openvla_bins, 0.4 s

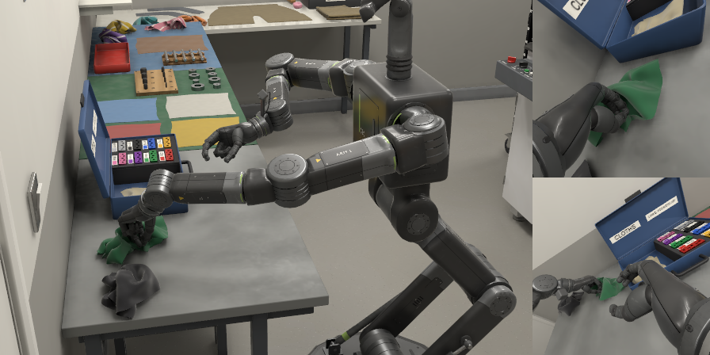R -133 -58 1920, -36 75 -56, -92 -17 37, 46, tips 15 16 125, 24 77 125, 6 77 125, -10 40 66, -22 39 60. L -315 166 1810, 0 90 45, 76 29 -58, 0, tips 16 -48 121, 24 -53 124, 6 -51 123, -10 -43 56, -22 -42 51. Base. Camera 1808, -1 -90 -44

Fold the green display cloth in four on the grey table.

128 128 128 128 128 128 123 128 128 128 128 128 128 128 128 128 128 128 128 128 128 128 129 115 122 128 128 128 0 125 144 138 130 121 133 129 123 134 128 130 136 129 130 135 128 128 128
